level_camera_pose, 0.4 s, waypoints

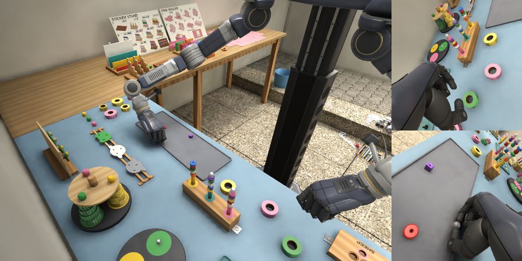R -158 641 749, 2 100 -2, 69 -3 -72, 4, tips 18 32 107, 18 59 108, 7 44 74, -10 40 66, -22 39 59. L 297 501 320, -2 100 0, 99 2 -11, 11, tips 18 -29 106, 17 -65 108, 7 -44 74, -10 -40 66, -22 -39 60. Base. Camera 1444, 0 62 79, 100 0 0
R460660437502600498569497428004t500500500i500500500m500500500r500500500l500500500 L574625330498600500599502489011t500500500i500500500m500500500r500500500l500500500 B500500500

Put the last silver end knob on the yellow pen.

R460660437502600498569497428002t501503498i501496498m500500498r500500499l501500500 Li501500500
